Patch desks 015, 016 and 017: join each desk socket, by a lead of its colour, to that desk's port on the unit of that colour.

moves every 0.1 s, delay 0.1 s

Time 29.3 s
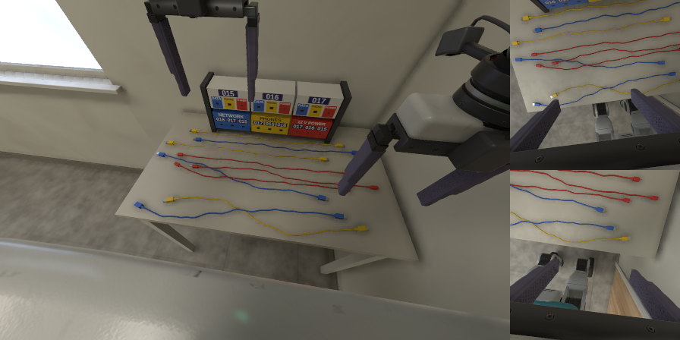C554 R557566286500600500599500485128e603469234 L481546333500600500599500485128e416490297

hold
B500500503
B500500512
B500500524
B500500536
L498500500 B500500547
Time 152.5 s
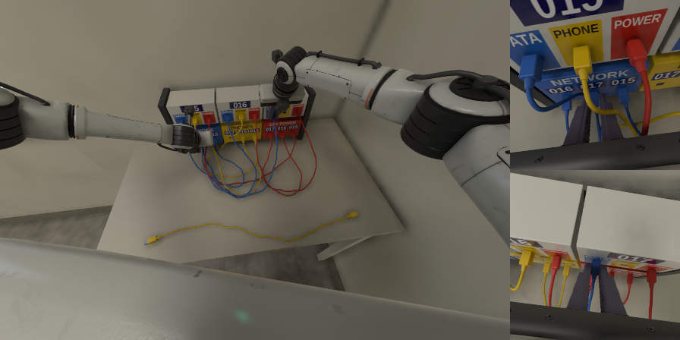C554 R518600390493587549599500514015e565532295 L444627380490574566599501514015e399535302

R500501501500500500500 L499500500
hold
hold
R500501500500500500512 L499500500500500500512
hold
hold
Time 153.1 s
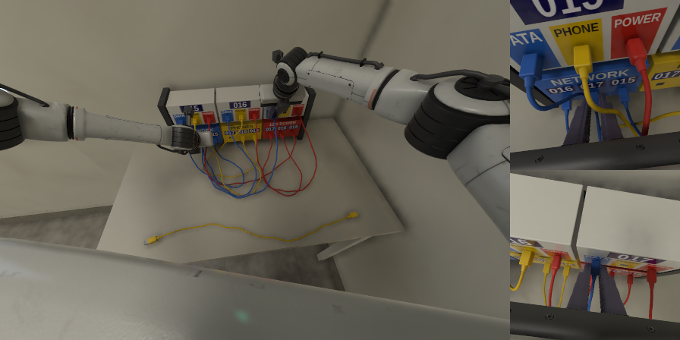C554 R518600389493587550599501514015e565532295 L444627380490574567599500514015e399535301

hold
hold
R500500500
R500499500 L501499499
R501495498500501500500 L501494494
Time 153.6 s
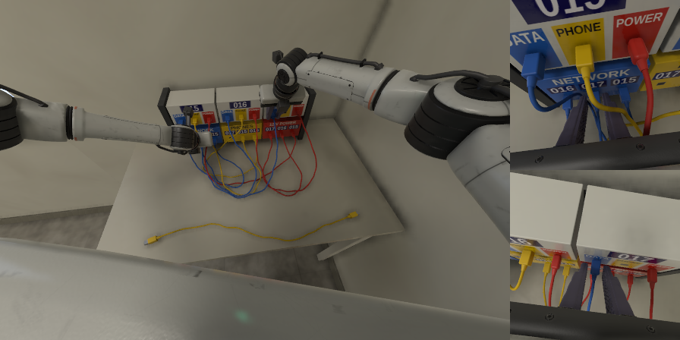C554 R518601389493587550599500514027e566532295 L444627380490574567599500514027e399535301

R501490495 L502488489
R501487493500501500500e507487499 L502479486499499500500
R503485491500502500500 L502471484498498499500
R506485486500505500500 L502461485496496499500
R511487481501507500500 L502455485493495499500e495470494
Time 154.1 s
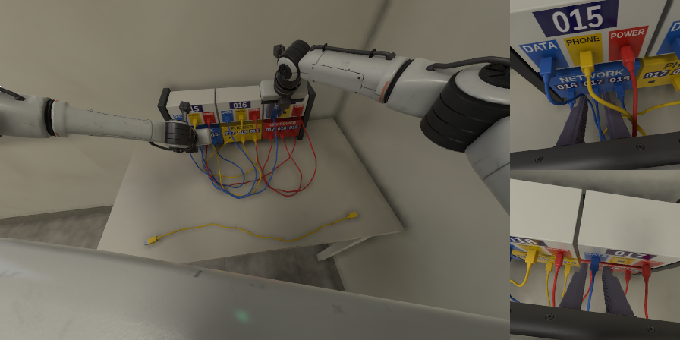C554 R518596386494586550599500511027e569528295 L445619373490575566599500515027e395530299

R516489476501509500500 L503451484493495499500
R520491472501511500500 L502453481493494499500
R521494470502512500500 L498468475495490499500
R523499470502513500500e521488492 L493485470498486500500
R523505471501513500500e518490492 L491500469499483500500
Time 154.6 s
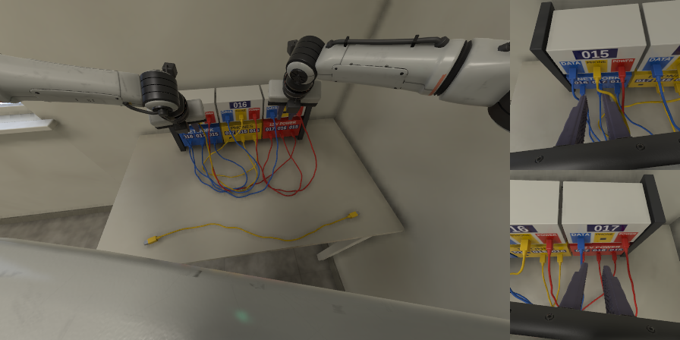C554 R527590373503585553600500493027e583520291 L445595363484582555596500528027e392517295

R523508473501513499500 L490511470500481500500
R522513474501513499500 L490516470500481501500
R522515475501513499500 L490515471501481501500
R522517474501512500500 L490515471501481500500
R522518475501512499500 L490515471500482500500
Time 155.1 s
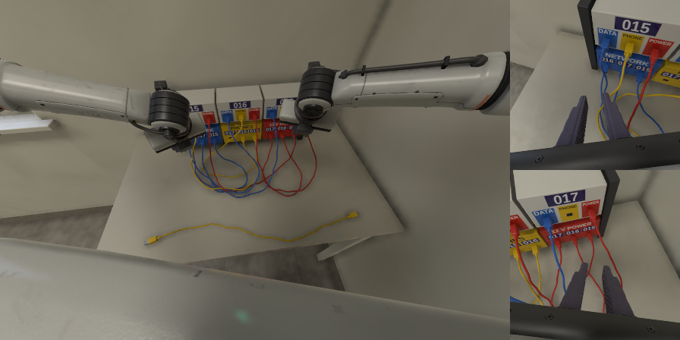C554 R540595357517583553595500469027e591518287 L440600346466581547581500559027e395519297

R522518475501513499500 L490515471500482501500
R522517475501513499500e505504498 L490515471500481501500
R523517475501513499500 L491514471500481500500
R522517475501513499500 L491514471500481500500
R522518474501513498500 L490515471500481501500e507509505
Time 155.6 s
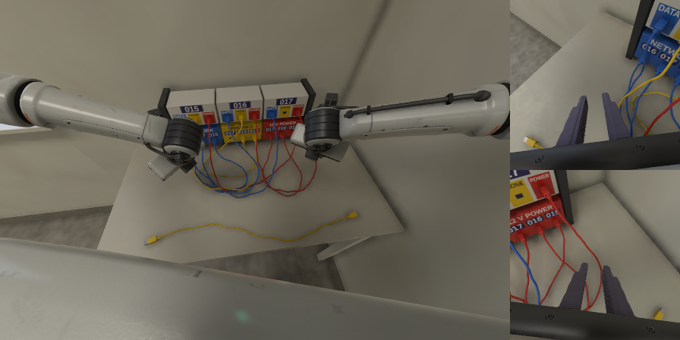C554 R552605343531581550585501447027e596522285 L434608330451581533555500583027e398525301

R522518475501513498500 L490515471500481501500
R522518475501512499500 L490515471500481501500
R522517474501512498500 L490515471500481500500
R523517474501513498500e504510498 L490514471500482500500
R522517475501513498500 L490514471500482501500
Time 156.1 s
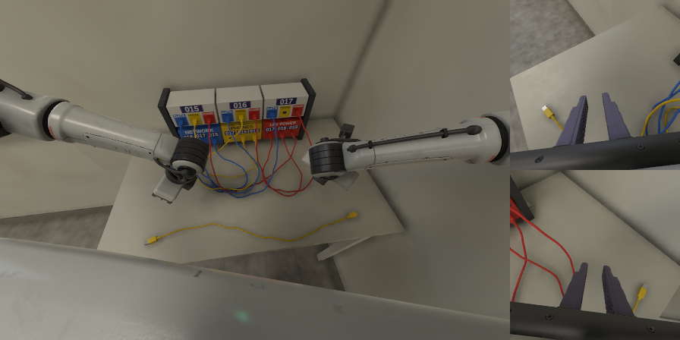C554 R563614330543579544571500430027e600528283 L429616315442580515526500597027e400531302

R522518475501513498500 L490515471500481501500
R522518475501513498500 L491515471500481500500
R521516475501512498500 L491515471500481500500
R520515477501511499500 L490514471500482501500
R518514480500510499500e506509495 L491513473499483501500
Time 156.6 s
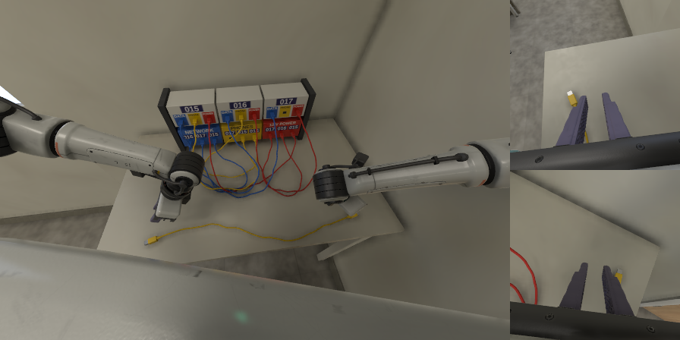C554 R576623316555576533552500414027e603536281 L424624299440579494490500599027e396538300

R516513482500509498500e503508497 L492512476499484500500
R513511484500508498500e503508497 L493511480500487500500
R511509487500507499500e503506497 L494508483500490500500
R507505492500504500500 L497504490500494500500
hold
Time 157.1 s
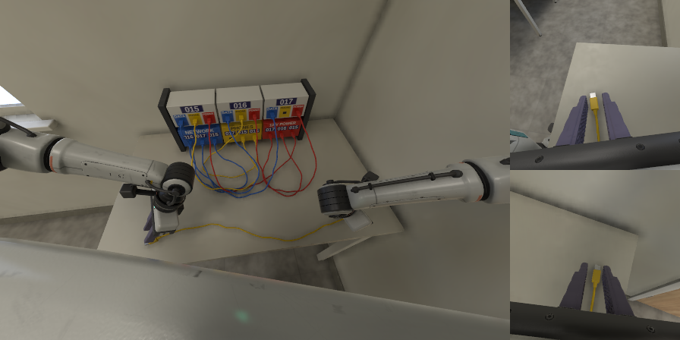C554 R585631305562575523535500406027e606541279 L419631285443579475460500591027e391543295

hold
hold
R499507500 L500508501500501500500
R498515500501501499500 L501515502
R499517500 L501516501
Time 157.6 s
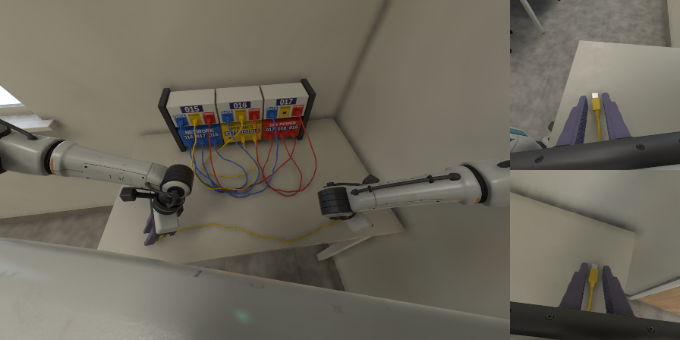C554 R585633305563575522534500406027e606542279 L419634284444579474458500591027e391544295

R499514500e499514498 L500515500
R499511500e501513496 L500512500500501499500
R500509500e501511496 L500509500
R500506500 L500506500
hold
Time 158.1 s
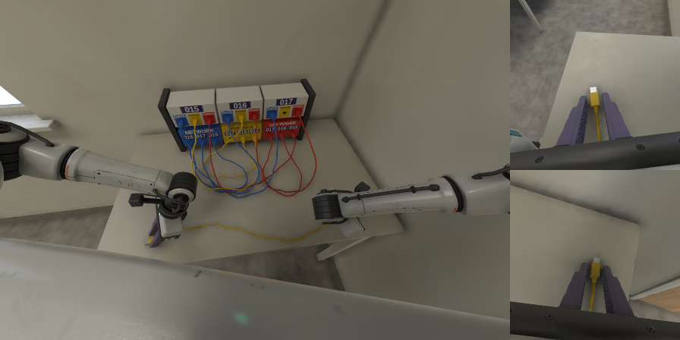C554 R585640305564574522533500406027e604549278 L419640284444579475459500591027e393547296

hold
R500501500500500500482 L500501501500500500482
hold
hold
hold
hold
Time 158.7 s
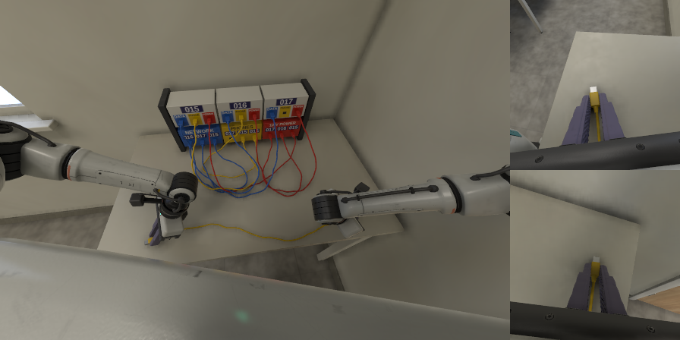C554 R585640305564574522533500406015e604550278 L419640285444579475459500591015e394547296

hold
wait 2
R499495505500497501500 L500494507500504500500
R498490511500495501500 L500486514500509500500
R497485514500494500500 L500478519500512500500
R496483514500493499500 L499474523500515500500
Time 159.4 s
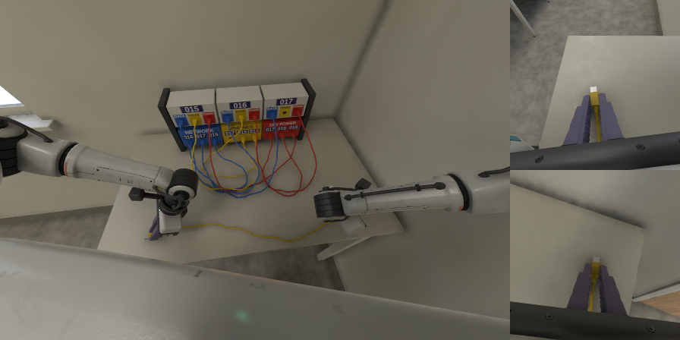C554 R584637308562574525538500407015e605548278 L419636289442579480468501595015e394546296

R496480517500492500500 L500472526500517500500
R495478519500491500500 L501470528500518501500
R494477521500490500500e502480502 L503470530500518501500e502478504
R494477522500489500500e502479501 L506472531500518500500e504480504
R492477523500489500500 L510475531500519500500e505483505
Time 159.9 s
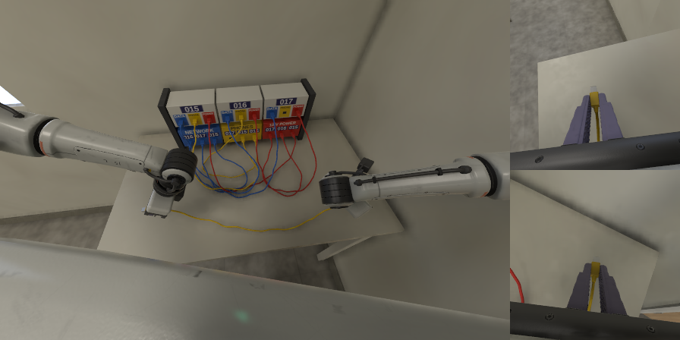C554 R581625318557574536553500415015e606539279 L420620304439579500501500600015e394535298

R491477523500489500500 L514477532500519501500e508484506
R489479524500489500500 L518480533501519501500e512485508
R487480525500489500500 L521483532501518500500
R484481526500488500500 L524486532500518500500
R482482527501488500500 L525488531500519500500
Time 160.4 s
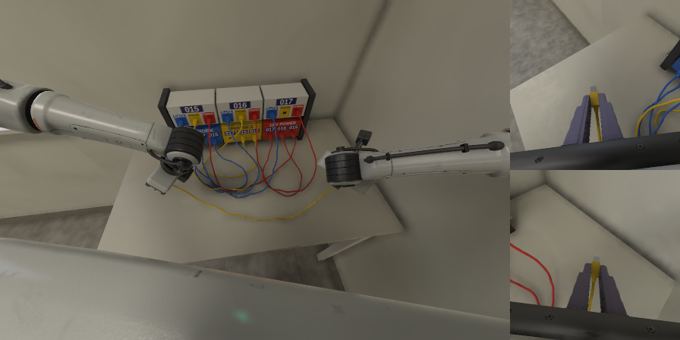C554 R576614330549574546568500427015e607530279 L428610320442579520533500595015e399527301

R480484528501488500500 L527488531500519500500
R479485528500488500500 L527489531500519500500
R478487528500487500500e491488505 L527490531500519499500
R476487528501487500500 L526489531501518499500
R476488527500488500500 L526489531501518500500
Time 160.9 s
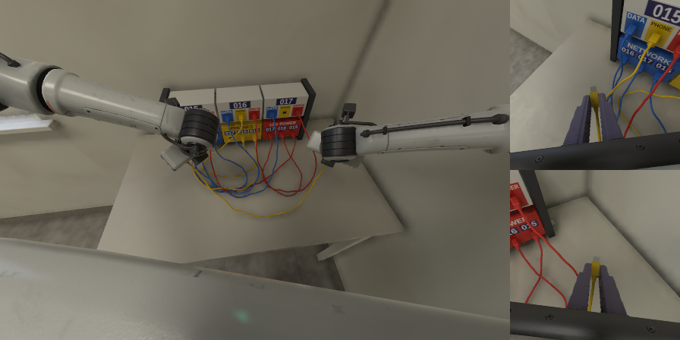C554 R564605347536574557585500447015e603524281 L444602339454579541567501574015e406522305

R476488527500488500500 L527489531500519500500
R477488527500487500500 L527489531500519500500
R477488527501487501500 L527489531500519499500
R477488527501488501500e490494505 L527490531500519499500
R476488528500488500500 L526493531501519500500
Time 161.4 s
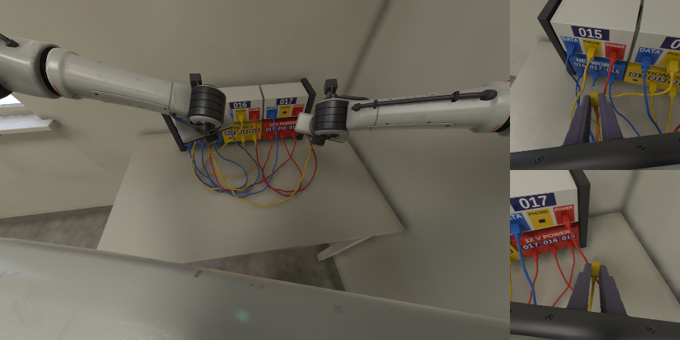C554 R551598362521574564595500469015e598521284 L459596356471579554589500546015e409518306

R477487528500488500500 L524505529501517500500
R477488527501488500500 L520520526500514500500
R477491527501488500500 L511535519500510500500
R477495527500488500500 L503545511500507499500
R481502523500488500500 L501547508500506499500e503522503
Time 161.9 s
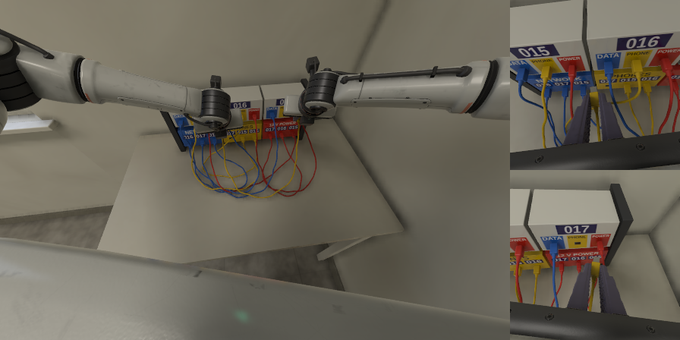C554 R538592378506574567600499491015e591520288 L469606370486579560598501522015e413522308

R486509517501489500500e492507504 L504543508500506500500e507520505
R491514512501491501500 L509534509500504500500
R494514508500492501500 L512526511500502500500
R496513505500493500500 L512519511500502500500
R497511503500495500500 L511513509
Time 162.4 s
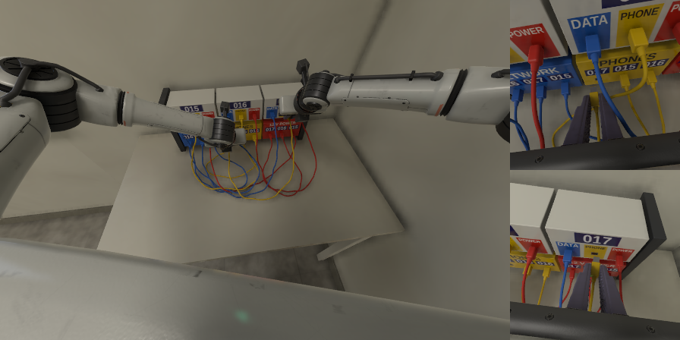C554 R532598385493574567600500510015e587524290 L474625376491579561599501514015e419533310

R498507502500497500500 L506507505
hold
hold
hold
hold
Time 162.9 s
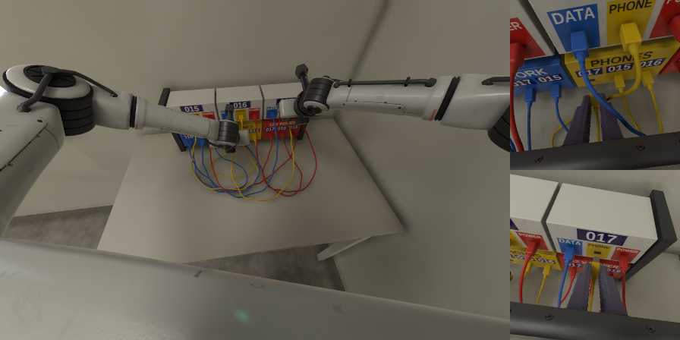C554 R531600386491574567599500514015e587527290 L476628377492579561599500513015e422536311

R500499503 L499500504
R500499506 L497500508
R499500507 L498501508500499499500
R499500507 L499500507
R500500507 L499500507
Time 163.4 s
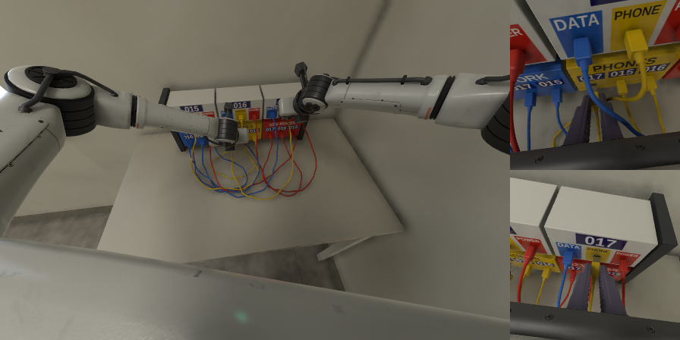C554 R531600389491574567599500513015e585527291 L475628380492579561599500514015e423536311

R499500507 L499500508
R499500509 L499500508
R499500512 L498500511
R499500514 L498500514
R498500517 L498500516
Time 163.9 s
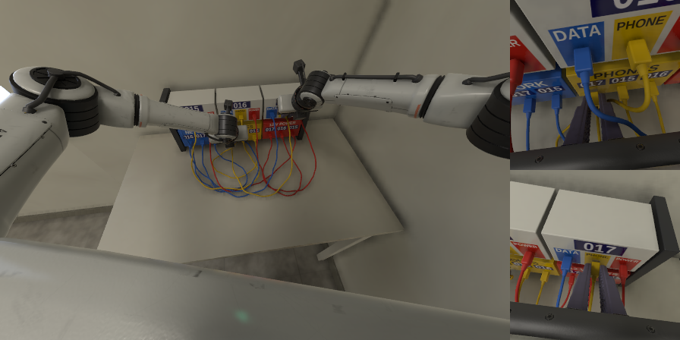C554 R530600392491575566599500513015e582529292 L475628384492579560599500514015e424537312

R498500515 L497500516
R499500513 L498500512
R500500507e501497500 L499500505
R501500502e505493498 L500500499
R500499501502500501500e504498499 L500500498
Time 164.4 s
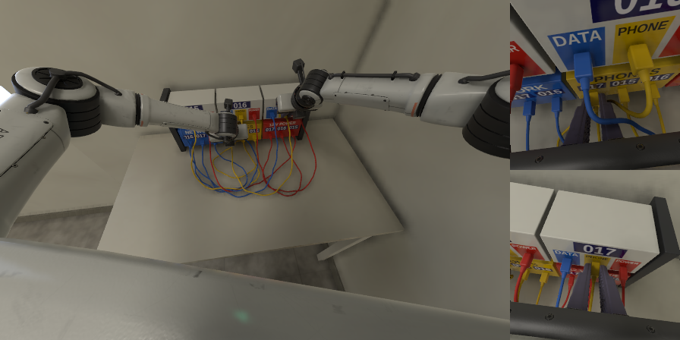C554 R530600392491575566599500513015e581528292 L475628384492579561599500514015e424537312

R500499501e502502500
L500500499500500500500
hold
R500499501501500500512 L500500499500500500512
hold
hold
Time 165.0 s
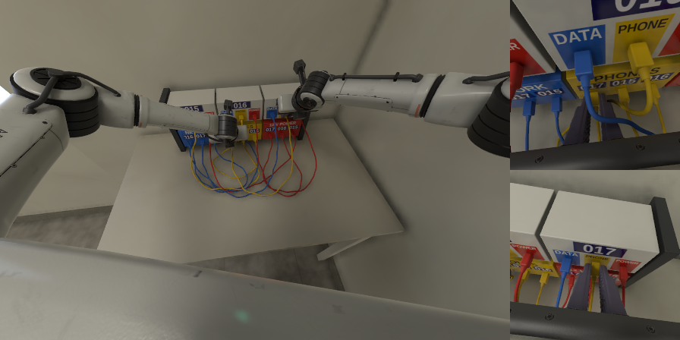C554 R531600392491574567599500513015e582528292 L475628384492578562599500513015e423537311

hold
hold
hold
L500499499
R501498497 L501494495
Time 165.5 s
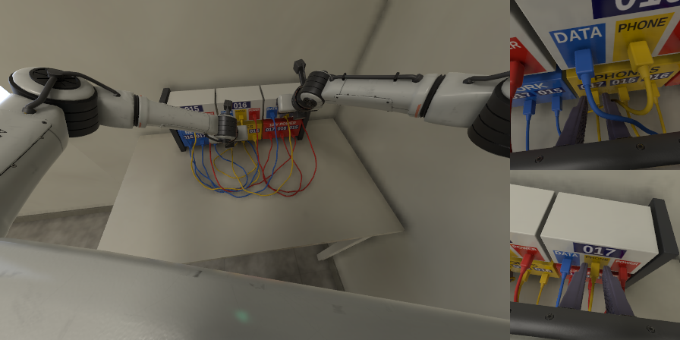C554 R531600392491574567599500513027e582528292 L475628384492578562599499513027e423537311

R501494494500501500500 L501487491
R501491492500502500500 L502480488
R502490491 L502475485499498500500
R502490490500501500500 L502465485498497500500
R504490488499502500500 L502457486497496500500
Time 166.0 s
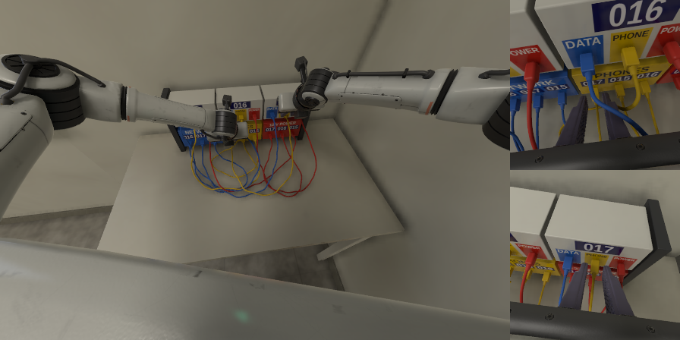C554 R531597389492574567599500512027e585525290 L475620378492579561599499514027e420531311

R509490484500505500500 L502453486496495500500
R513490480500508500500e512486493 L500453485496495500500
R516492477500509500500 L492457481497494500500
R517492476500509500540 L481464477499493499540e482476489
R518492476499509500540 L470475474500492500540
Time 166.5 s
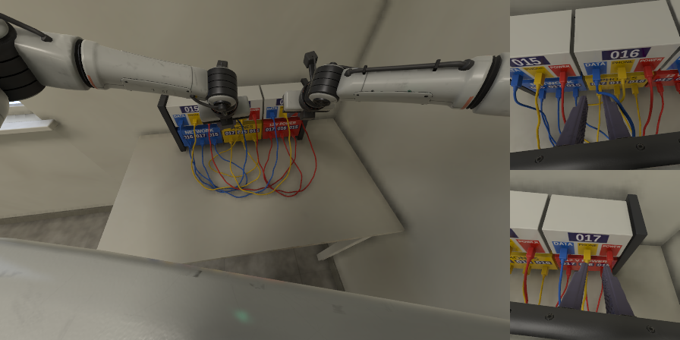C554 R536591379499573568600500501027e592519287 L474596369487582555597500523027e416518308

R518491477499509500540 L461485473501491501540
R517491478500508500539 L457492472501490501535
R516492478500508500500 L457493472501490501500
R516492480499508500500e507490493 L457493472502491501500
R515492482499508499500 L458494473502491501500
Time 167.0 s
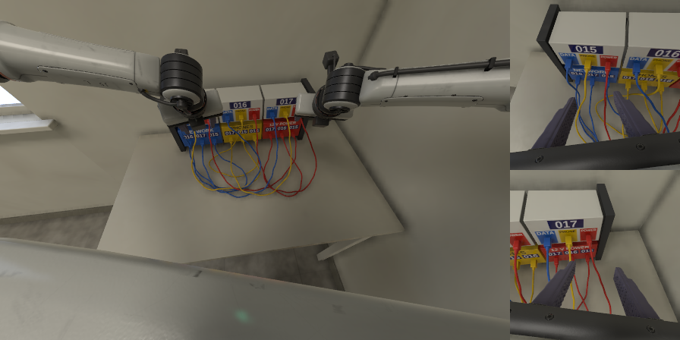C554 R546586366510573567599501484070e600515282 L454586354478581554592499539068e399512299

R513493483500507499500 L460494475501491501500
R512494485500506500500 L464494477501492502500
R511494487499505500500 L471495480500493502500
R509495489499504500500 L477496485500494501500
R505498494500503500500 L486499492
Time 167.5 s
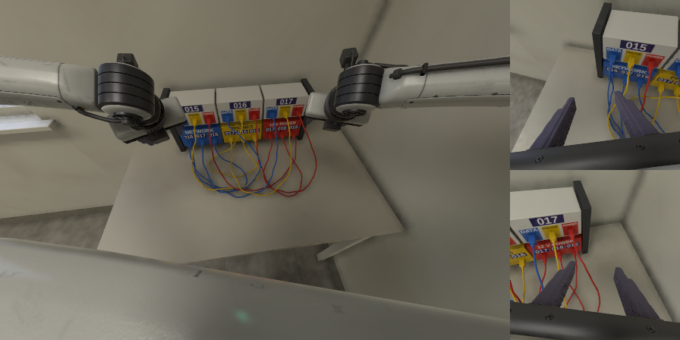C554 R553582357519574565596500472070e604511278 L434582341469579553586499552070e384513287

hold
hold
hold
hold
hold
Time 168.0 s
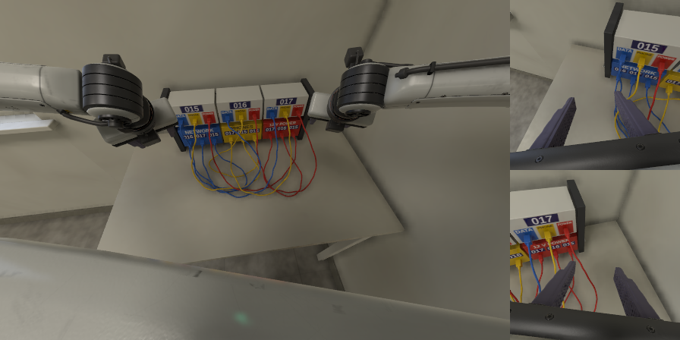C554 R555582356520574564595500470070e604511277 L431582339467579552584500554070e382514285

R500500500 L500500500
hold
hold
hold
hold
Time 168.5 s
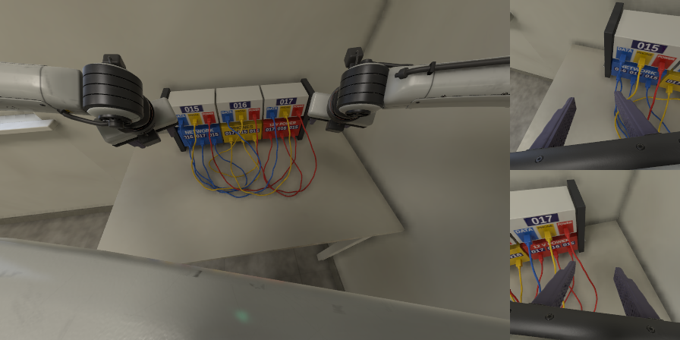C554 R555582356520574564595500470070e604511277 L431582339467579552584500554070e382514285

hold
hold
hold
hold
hold
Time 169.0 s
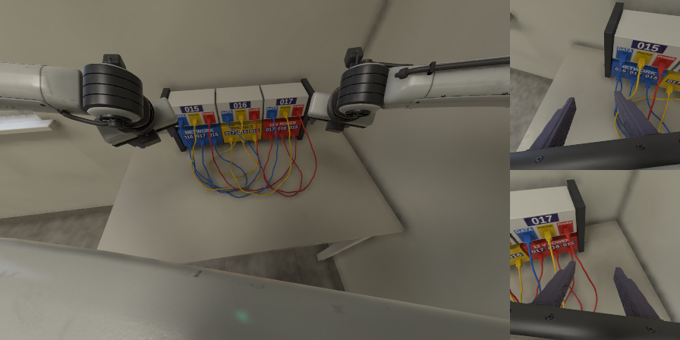C554 R555582356520574564595500470070e604511277 L431582339467579552584500554070e382514285

done
